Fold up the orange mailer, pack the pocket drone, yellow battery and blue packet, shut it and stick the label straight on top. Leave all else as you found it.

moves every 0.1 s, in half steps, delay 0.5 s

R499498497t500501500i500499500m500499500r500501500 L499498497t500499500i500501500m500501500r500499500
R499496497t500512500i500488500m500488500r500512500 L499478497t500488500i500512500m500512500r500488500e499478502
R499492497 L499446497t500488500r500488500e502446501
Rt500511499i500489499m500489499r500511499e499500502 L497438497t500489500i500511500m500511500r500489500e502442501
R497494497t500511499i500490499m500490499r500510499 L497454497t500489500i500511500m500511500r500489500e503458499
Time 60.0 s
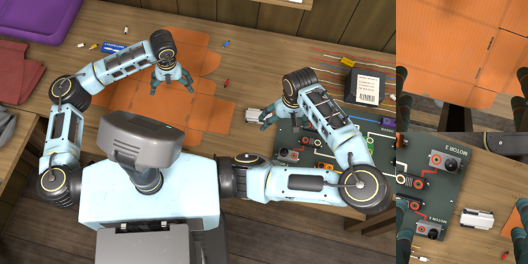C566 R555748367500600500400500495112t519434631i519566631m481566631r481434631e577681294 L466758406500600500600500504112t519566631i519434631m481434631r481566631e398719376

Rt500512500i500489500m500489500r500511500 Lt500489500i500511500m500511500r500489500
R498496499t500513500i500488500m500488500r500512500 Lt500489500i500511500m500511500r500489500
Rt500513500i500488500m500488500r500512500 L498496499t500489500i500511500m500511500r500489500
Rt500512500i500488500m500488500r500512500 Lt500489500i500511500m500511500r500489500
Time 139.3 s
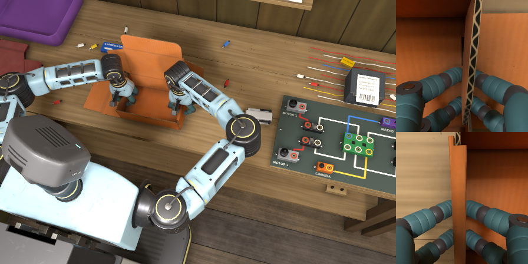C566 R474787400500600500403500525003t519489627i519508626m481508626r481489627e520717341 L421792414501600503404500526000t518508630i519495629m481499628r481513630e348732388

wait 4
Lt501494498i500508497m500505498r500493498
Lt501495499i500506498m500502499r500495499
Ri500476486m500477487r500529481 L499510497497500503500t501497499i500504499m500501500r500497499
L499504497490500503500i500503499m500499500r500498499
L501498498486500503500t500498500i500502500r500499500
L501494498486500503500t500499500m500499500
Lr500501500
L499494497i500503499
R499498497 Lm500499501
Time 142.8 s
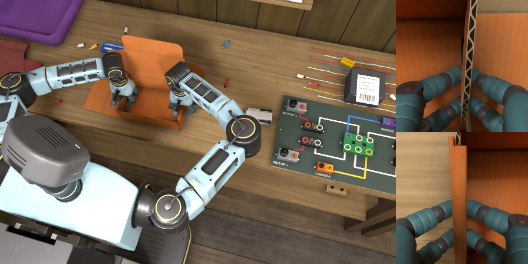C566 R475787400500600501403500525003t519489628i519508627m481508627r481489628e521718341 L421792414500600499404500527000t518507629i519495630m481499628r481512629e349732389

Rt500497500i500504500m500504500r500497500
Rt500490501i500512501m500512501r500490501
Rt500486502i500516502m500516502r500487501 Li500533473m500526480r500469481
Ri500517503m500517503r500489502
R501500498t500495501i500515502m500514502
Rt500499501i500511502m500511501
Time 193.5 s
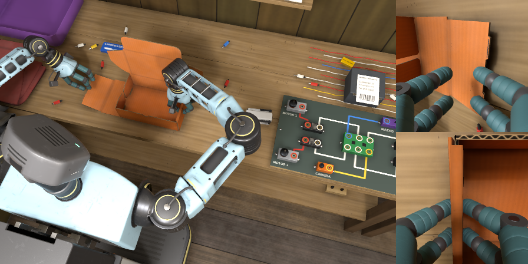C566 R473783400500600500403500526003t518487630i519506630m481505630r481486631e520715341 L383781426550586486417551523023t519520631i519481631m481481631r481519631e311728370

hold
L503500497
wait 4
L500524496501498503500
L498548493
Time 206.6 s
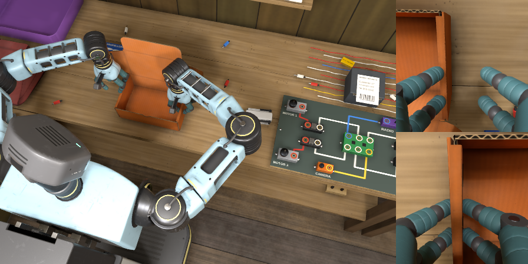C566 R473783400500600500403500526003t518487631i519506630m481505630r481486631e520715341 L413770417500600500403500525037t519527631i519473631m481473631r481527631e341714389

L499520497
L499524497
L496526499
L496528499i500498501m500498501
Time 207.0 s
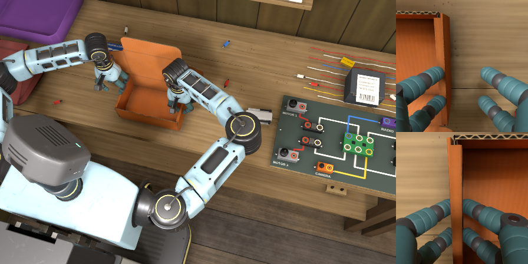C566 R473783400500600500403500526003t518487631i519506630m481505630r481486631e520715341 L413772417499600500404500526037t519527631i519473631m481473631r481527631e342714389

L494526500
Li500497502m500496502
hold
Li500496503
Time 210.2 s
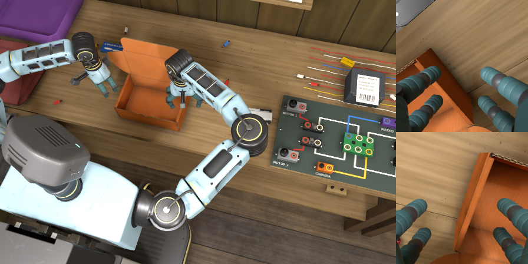C566 R479768398500600500400500491074t518455631i519545631m481544631r481455631e524709337 L405765411501600500442500581040t519527631i519471632m481471632r481527631e334712386

R664512492501416498500
R659530493501416498500
R651552492501414498500
R640578487501416498500
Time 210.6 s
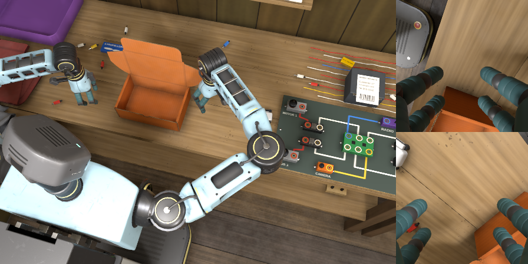C566 R507764395499600500419499442074t518455631i519545631m481544631r481455631e534709323 L391764401500600500498500600038t519527631i519473631m481472631r481527631e318712377

R610576487501430496500
R566552489501456496500
R530524494
L496500499
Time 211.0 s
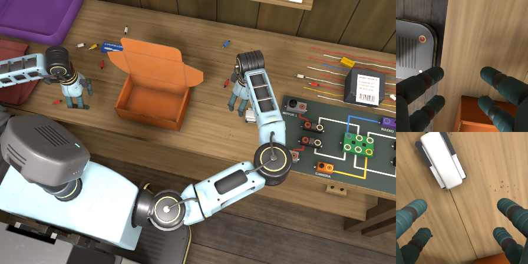C566 R530767395499600500450499414074t518455631i519545631m481544631r481455631e536711318 L389764399500600500509500600038t519527631i519473631m481472631r481527631e316712376

hold
hold
hold
hold
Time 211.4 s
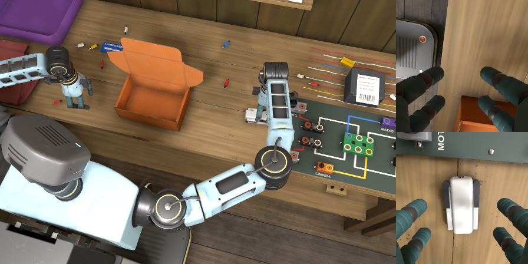C566 R547778393499600500484500401074t518455631i519545631m481544631r481455631e537715317 L389765399500600499509501600038t519527631i519473631m481472631r481527631e316712376

R485520501500498500500
R471542502500496500500
R469558503
R478560500
R489552500
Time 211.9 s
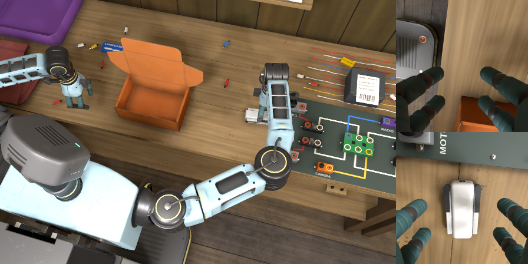C566 R548778393500600500485500401074t518455631i519545631m481544631r481455631e537715317 L389765399500600499509501600038t519527631i519473631m481472631r481527631e316712376

R496542499
R499524497
hold
R499502497
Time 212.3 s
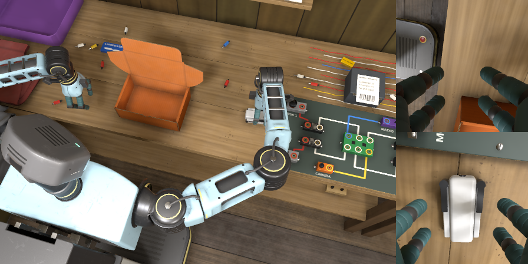C566 R544785394500600500487500401074t518455631i519545631m481544631r481455631e536717318 L389765399500600499509501600038t519527631i519473631m481472631r481527631e316712376

hold
hold
hold
Rt500505500i500495500m500496500r500504500
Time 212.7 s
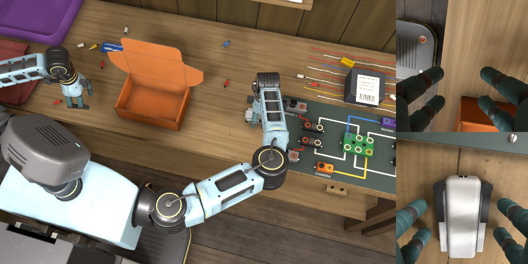C566 R543792394500600500487500401074t518455631i519545631m481544631r481455631e536720319 L389765399500600499509501600038t519527631i519473631m481472631r481527631e316712376

hold
Rm500496500r500504500
Rt500505500i500495500m500496500r500504500
Rt500505500i500495500m500495500r500504500
Rt500505500i500495500r500504500
Rt500505500i500495500m500495500r500505500
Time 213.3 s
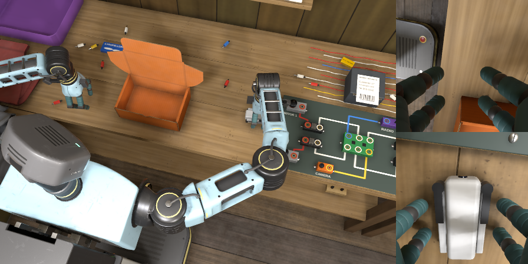C566 R543792394500600500487500401069t518458631i519543631m481543631r481457631e536720319 L389765399500600499509501600038t519527631i519473631m481472631r481527631e316712376

Rt500505500i500495500m500495500r500505500
Rt500505500i500495500m500495500r500505500
Rt500505500i500495500m500495500r500505500
Rt500500499i500500499m500495500r500505500
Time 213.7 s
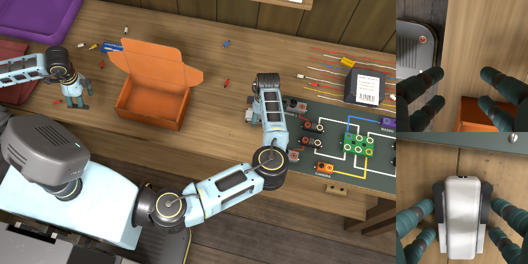C566 R543792394500600500487500401058t518464631i519538631m481538631r481461631e536720319 L389765399500600499509501600038t519527631i519473631m481472631r481527631e316712376

Rt500502499i500497499m500497499r500503499
Rt500507498i500490498m500491498r500509498
Rt500511498i500483497m500485497r500515497
R498490499t500512498i500481497m500482496r500517496
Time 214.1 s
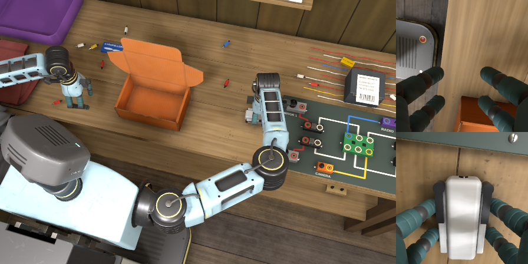C566 R543792394500600500487500401049t518469631i519534631m481533631r481467632e536720319 L389765399500600499509501600038t519527631i519473631m481472631r481527631e316712376

R498478499
R498444499500512500500
R498402499500534500500
R481376495500558500500i500482496
R449376489500574500500
R410404484500580500500e503464486
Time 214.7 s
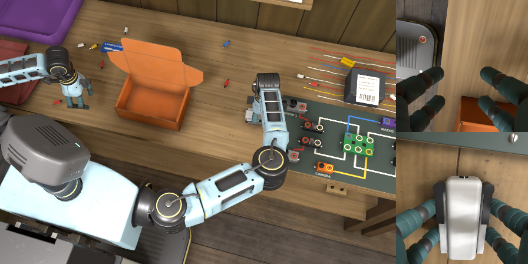C566 R543792394500600500487500401047t518470631i519533631m481532631r481468631e536720319 L389765399500600499509501600038t519527631i519473631m481472631r481527631e316712376

R376442478498580499500 Le502498501
R352474477497576501500
R341490479499574502500
R337498489499574502500
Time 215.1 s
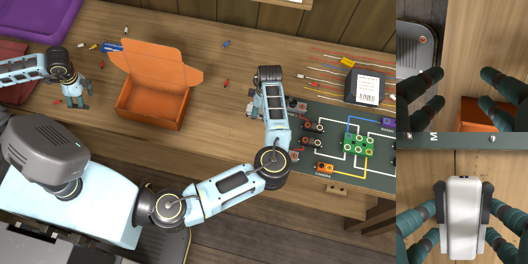C566 R543779394500600500472500404047t518470631i519533631m481532631r481469631e537716317 L389765399500600499509501600038t519527631i519473631m481472631r481527631e316712376

R337502501499574502500
R338504515499574502500
R337504527499572502500
R339504534499572502500
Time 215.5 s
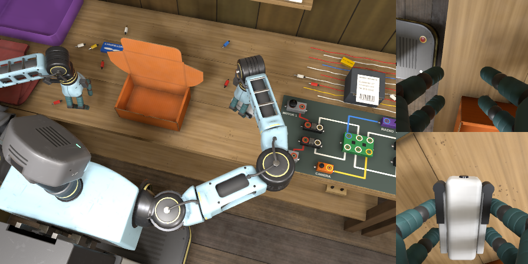C566 R526767391501600501433501426047t518470631i519533631m481532631r481469631e537711315 L389765399500600499509501600038t519527631i519473631m481472631r481527631e316712376

R339504539501572503500
R340504541501572503500
R340504541501572503500e398492592
R366502532501560503500
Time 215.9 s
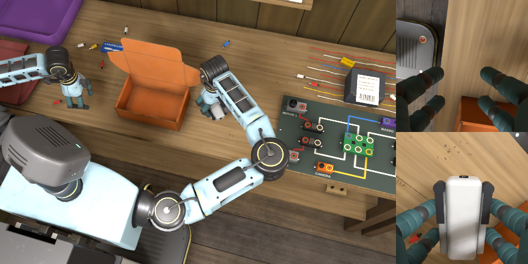C566 R499767391501600500408501460047t518470631i519533631m481532631r481469631e534710323 L389765399500600499509501600038t519527631i519473631m481472631r481527631e316712376

R414500518501538503500
hold
R489500500
hold
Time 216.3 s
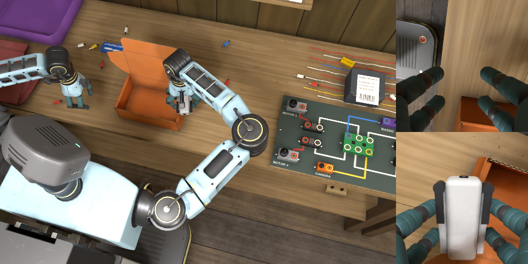C566 R473768398501600500400501500047t518470631i519533631m481532631r481469631e522709339 L388765399500600499509501600038t519527631i519473631m481472631r481527631e316712376

hold
R499526502
R499554502
R501576503
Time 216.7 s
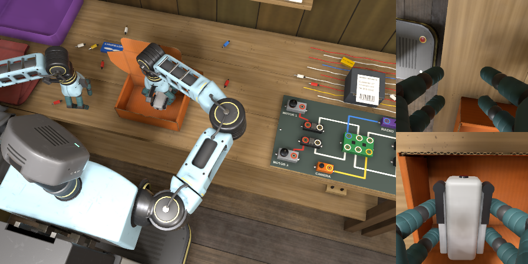C566 R456768403500600500404500526047t518470631i519533631m481532631r481469631e510708348 L388765399500600499509501600038t519527631i519473631m481472631r481527631e316712376

R502582501
R501580498
R501572496
R501558496
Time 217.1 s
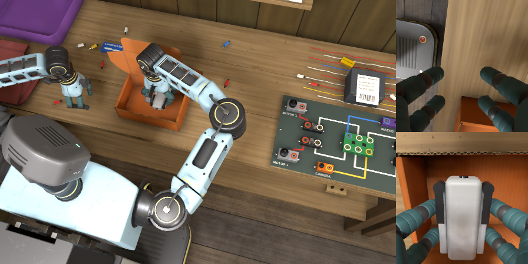C566 R456770403500600500404500527047t518470631i519533631m481532631r481469631e510710349 L388765399500600499509501600038t519527631i519473631m481472631r481527631e316712376

R501544496
R501526498
hold
hold
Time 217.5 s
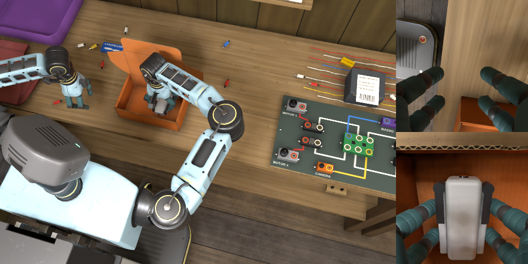C566 R456782403500600499404500527047t518470631i519533631m481532631r481469631e509714350 L388765399500600499509501600038t519527631i519473631m481472631r481527631e316712376

hold
hold
R501498498500502500500
Rt500508499i500486498m500487498r500512498
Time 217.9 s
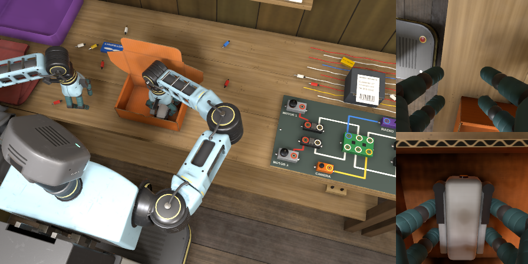C566 R456791403500600500404500527047t518470631i519533631m481532631r481469631e509718350 L388765399500600499509501600038t519527631i519473631m481472631r481527631e316712376

Rt500503499i500495499m500496499r500504499
Rt500499500i500501500m500501500r500499500
Rt500497500i500503500m500503500r500497500
Rt500495500i500505500m500505500r500495500
Rt500491500i500508500m500508500r500492500
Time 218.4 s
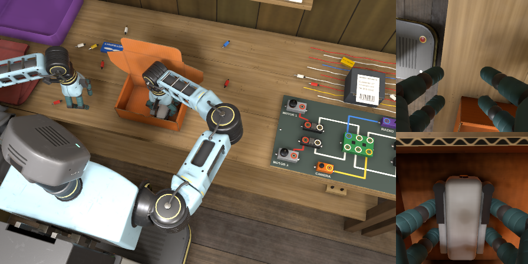C566 R456791403500600500404500527047t518470631i519533631m481532631r481469631e509719350 L388765399500600499509501600038t519527631i519473631m481472631r481527631e316712376

Rt500493500i500504500m500505500r500494500
Rt500497500r500497500
hold
hold
R501498498
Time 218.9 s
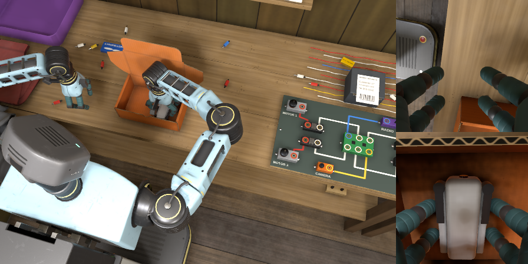C566 R456791403500600500404500527055t518465631i519537631m481536631r481465631e509719350 L388765399500600499509501600038t519527631i519473631m481472631r481527631e316712376

hold
R501488498500498500500
R500444496500484500500
R502394490500470500500
R520366476500458500500
R543368456500454500500
R567404425500452500500
R585444396500452500500
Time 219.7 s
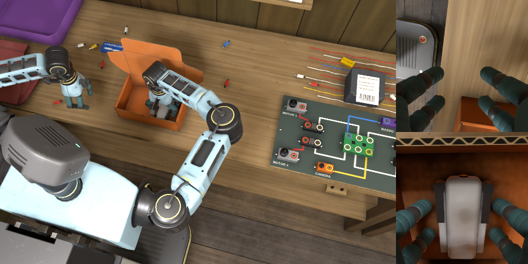C566 R456791403500600500404500527063t518460631i519540631m481539631r481460631e509718350 L388765399500600499509501600038t519527631i519473631m481472631r481527631e316712376

R596476374498452499500
R599490365498452499500
R599496360498452499500
R590498365498454499500e570506358
